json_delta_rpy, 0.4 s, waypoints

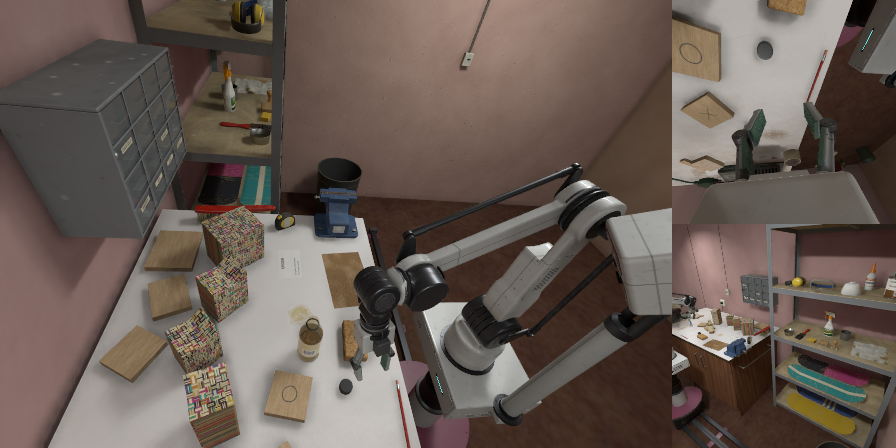R 466 165 201, -14 21 -97, -96 -27 8, 58. Base. Camera 694 483 942, -17 -74 -65, -98 10 14

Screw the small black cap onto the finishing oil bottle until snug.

{"arm": {"position": {"x": 19.0, "y": -26.3, "z": -80.8}, "rotation": {"roll": -8.8, "pitch": -9.1, "yaw": 57.9}}}
